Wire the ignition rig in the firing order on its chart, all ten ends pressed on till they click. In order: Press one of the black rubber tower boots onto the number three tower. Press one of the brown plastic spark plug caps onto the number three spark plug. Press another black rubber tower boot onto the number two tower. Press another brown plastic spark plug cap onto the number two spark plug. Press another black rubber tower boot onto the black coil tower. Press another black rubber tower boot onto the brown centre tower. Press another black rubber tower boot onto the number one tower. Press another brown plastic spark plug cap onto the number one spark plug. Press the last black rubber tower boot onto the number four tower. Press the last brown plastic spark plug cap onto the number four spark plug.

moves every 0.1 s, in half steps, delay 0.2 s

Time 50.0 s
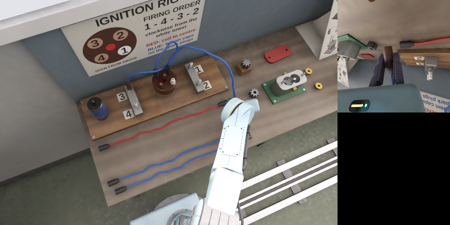C570 R561716340519586548405528487018e527651241

R414450562526512524500
R418456561525512522500
R427474560521510520500
R441494555517508515500
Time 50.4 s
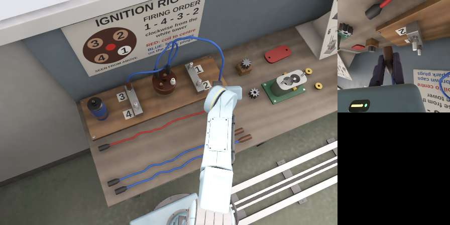C570 R543704353510578561401512501018e525651242

R465512541511506509500
R487522523
R500518510
hold
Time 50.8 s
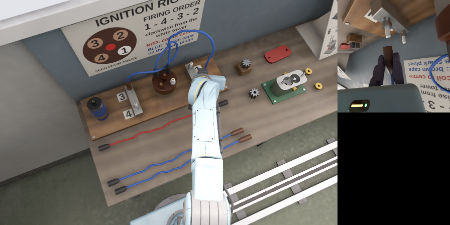C570 R530702364506571570400500509018e523652248

hold
hold
R500504500502500499500
R501506502
R501508502503500501500
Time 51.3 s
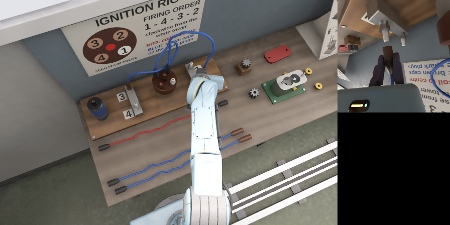C570 R530704365506571570400500509018e523652249

R500510500
R499512498
R498514501
R500520500
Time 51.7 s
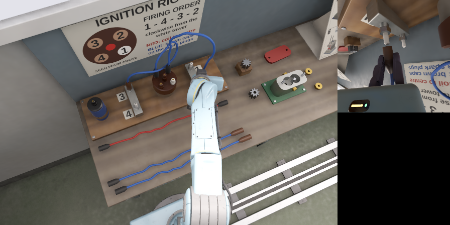C570 R530706366506570571400500509018e523652249

R500526500
R500528500
R500532500497500499500
R500538500
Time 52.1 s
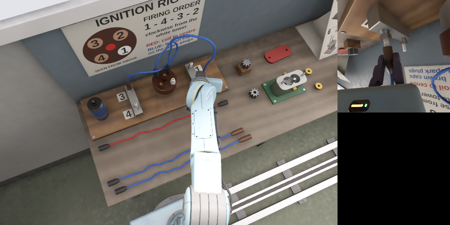C570 R530709366506569572400500509018e523653250

R500536500
R499544503
R499548503
R499550503
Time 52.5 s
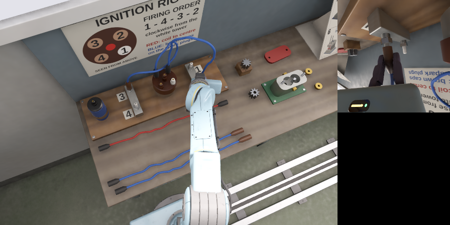C570 R530711366507567574400501508018e523653250

R499546503
R501524502
R500510500
R500502500
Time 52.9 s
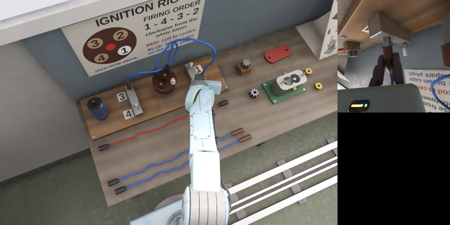C570 R530713366507567574400501508018e523653251

R500496500
hold
hold
hold
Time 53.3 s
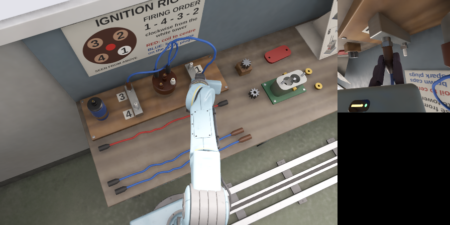C570 R530713366506569572400500509018e523653251

R499498498500500500510
R499498498500500500505
R502502499
hold
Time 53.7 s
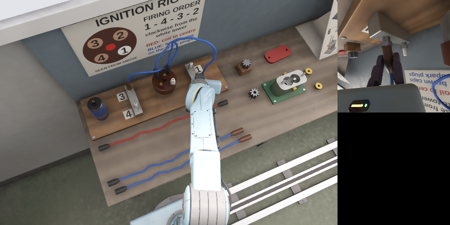C570 R530712366506569572400500509026e523653251

hold
hold
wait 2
R497488485
R491474470498500501500
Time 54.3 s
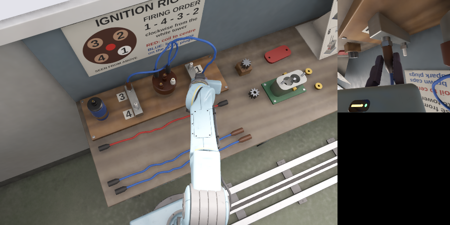C570 R530712366506569572400500509023e523653251

R472468452493504505500
R452480443488508508500
R443492445482512512500
R441506453476516519500
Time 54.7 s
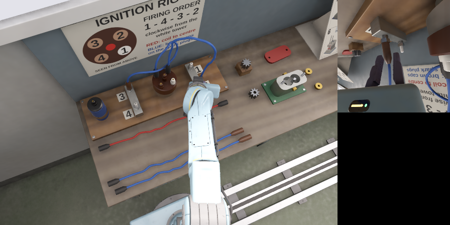C570 R525708358506572569401498511023e523652245

R439514464473516521500
R437514465473516521500
R439514464472516519500
R439514464472516519500
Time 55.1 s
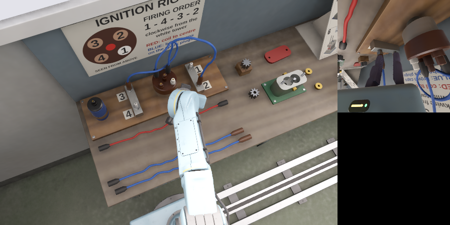C570 R513709348503583555403488523023e521651240

R437516465473516521500
R437514465473518521500
R437514465473518521500
R439512467475516520500
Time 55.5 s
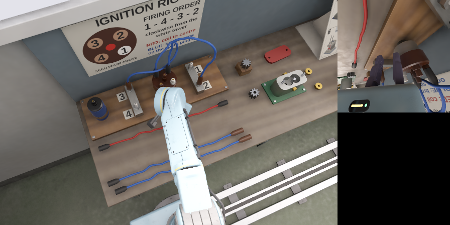C570 R499712340496593537410480539023e520651242

R443512466475516520500
R443512466473516521505
R447512468473516521500
R449512472473516521500
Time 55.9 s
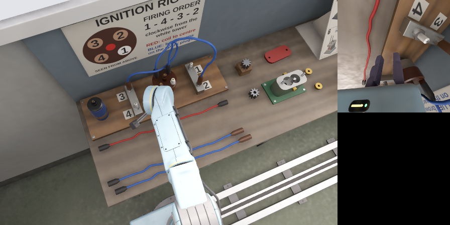C570 R486714332485597520419477554023e518652245

R452510472473516521500
R455510473475516520500
R456510472475516520500e503504515
R458512473473516521500
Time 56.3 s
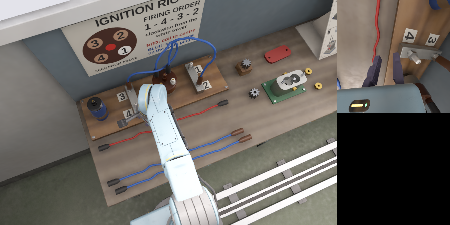C570 R476717326472596503431478568028e516652248

R461510476473518521500
R461508476473518521500
R464508476475516520500
R463510477473516521500
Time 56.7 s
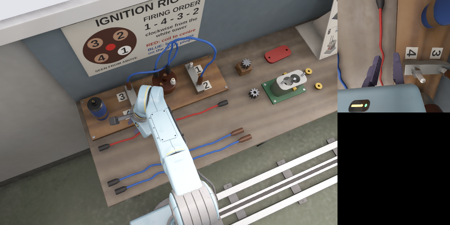C570 R467719320458590489443483581028e517653251

R461508476473516521500
R459508475473516521500
R454510471478514517500
R449512472480512514500
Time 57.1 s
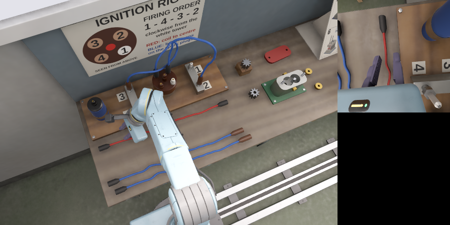C570 R458721315443579478456493590028e516654254

R456510474488508508500
R469506483495504503500
R486502490
R496502498
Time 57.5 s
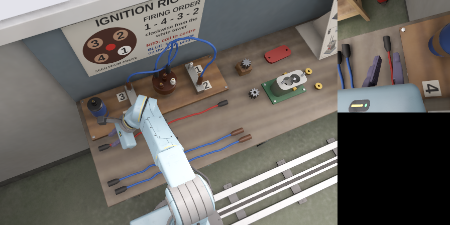C570 R449723309435571474463500593028e515654255

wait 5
R501500502
hold
hold
hold
R492510496
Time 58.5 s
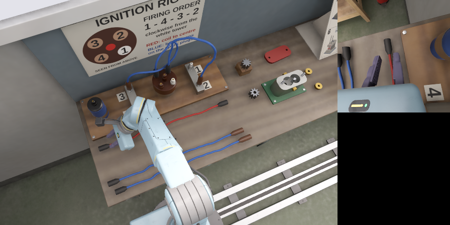C570 R448723308435571474463500593028e514654255

R485522489
R480530485
R478532486
R479528490
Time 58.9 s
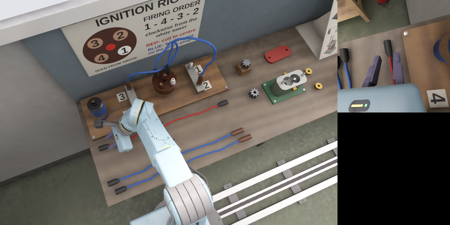C570 R446726307434571474464500593028e514654255

R483524492
R487516495
R491510497
hold
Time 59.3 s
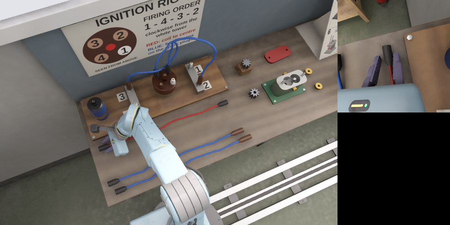C570 R442732305434571474464500593028e512655257

R500502500
R500502500500498500472
hold
R500502500500500500500
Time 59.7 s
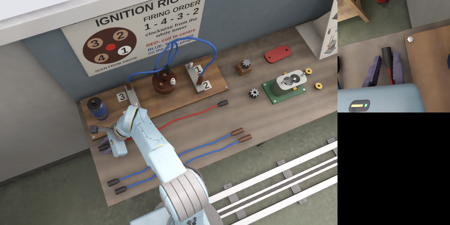C570 R441733305434571474463500593028e511656258

hold
hold
hold
hold
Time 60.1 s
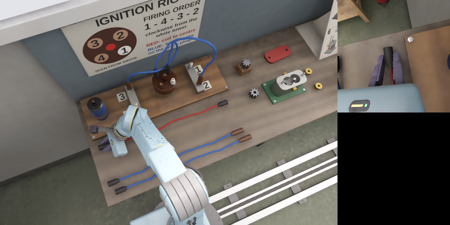C570 R441733305434571474463500593019e511656258

hold
R500480500502500499500
R499462503507500495500
R500454507517498489500
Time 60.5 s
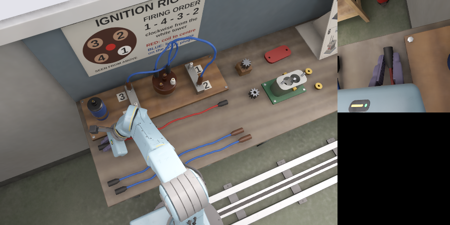C570 R441733305435571474463500593018e511656258

R500456510525498483500
R499458513530498480500
R499464516531498479500
R499470516529496478500
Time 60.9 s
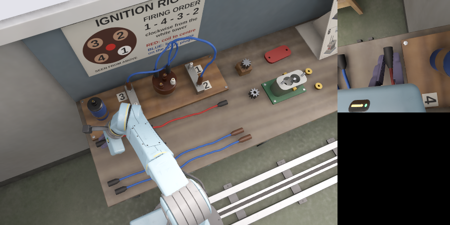C570 R441723306442580484461491592018e512654252

R499470516530494477500
R498472518530492477500
R497472517530490477500
R498472518529490478500
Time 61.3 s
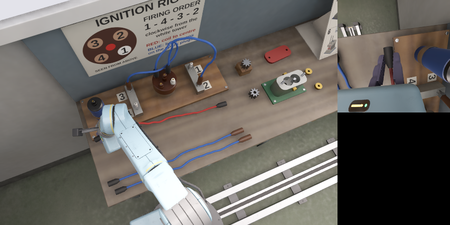C570 R440716310456590501455477587018e511653247

R496470519529490478500
R496472519527488476500
R495470521527486476500
R496472522526486477500
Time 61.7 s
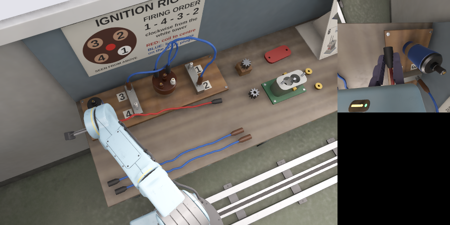C570 R440710314471594518444468576018e510652245

R495472521525486476500
R495472521524484474500
R495472521525484476500
R496470522525482476500
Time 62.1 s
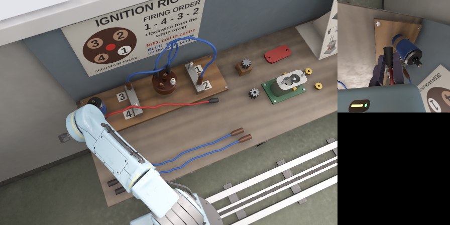C570 R439704318484593534430465563018e507653246

R495472521522482473500
R495470521521482474500
R495470521519482475500
R495470521518480473500
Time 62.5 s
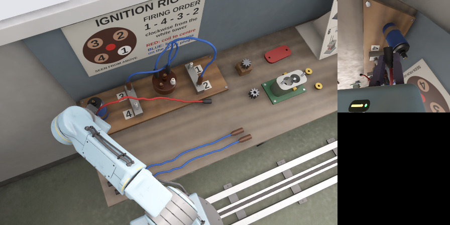C570 R437697323496588548417471547018e504654247

R493474522518480473500
R493472525518480473500
R494474526515480473500
R493482532514480474500
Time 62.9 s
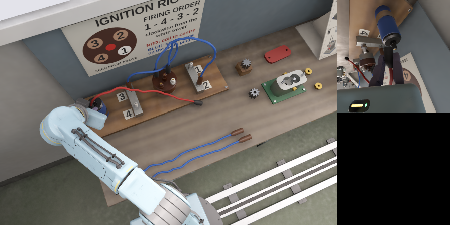C570 R436691328504580560406483530018e500655249

R491490533511484478500
R496506527506488484500
R499518520503492491500
R502514511
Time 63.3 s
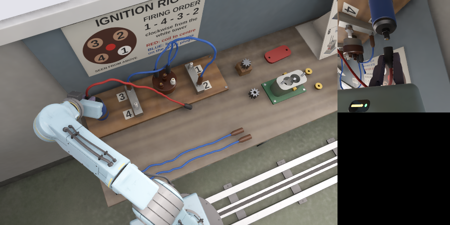C570 R434688334510573567401498516018e496657252

R499506503502500499500
hold
hold
hold
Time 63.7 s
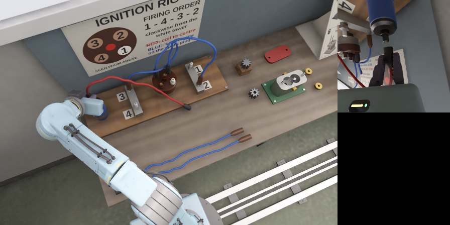C570 R435690336510572569401500514018e495657253

hold
hold
R502504499
R503508498499500498500
R504508499
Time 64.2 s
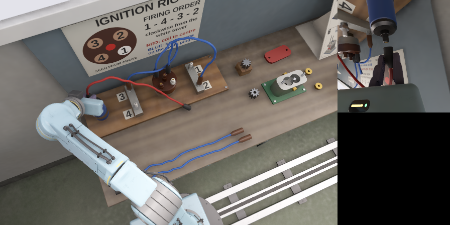C570 R435690336510572569401500514018e495657253

R503510501
R500512500
R499514498
R500514500
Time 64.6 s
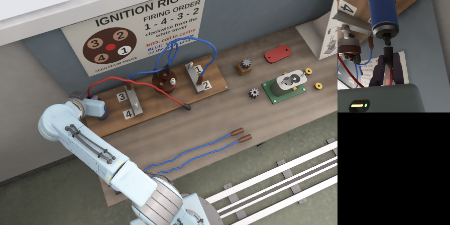C570 R435692336511572568401501514018e496657253

R500514500
R501518502
R501520502
R501522502
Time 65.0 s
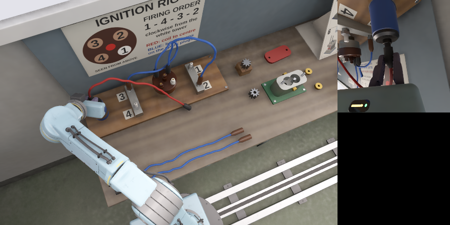C570 R435695336510572569401501514018e496657253

R501528502
R502528503
R501534504
hold
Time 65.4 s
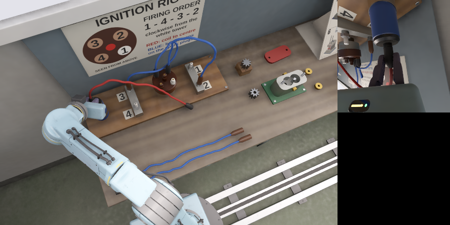C570 R435697336510571570401501513018e496657253

R501532504
R502522503
R502510503
R501502502
